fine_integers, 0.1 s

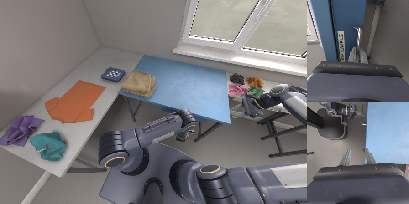R 479 -361 991, -3 34 -94, 100 10 0, 43. L 507 -108 691, 91 0 -41, -41 0 -91, 10. Base. Camera 40 19 1555, 53 18 -83, 32 -95 0
47922,-36128,99063,-19235,-21174,-3404,4334,50657,-10795,69055,-15095,15102,-9840,981,0,0,0

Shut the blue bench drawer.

47934,-36100,99063,-19234,-21173,-3399,4334,52028,-10347,68965,-15113,15046,-9755,35,-12,5,2
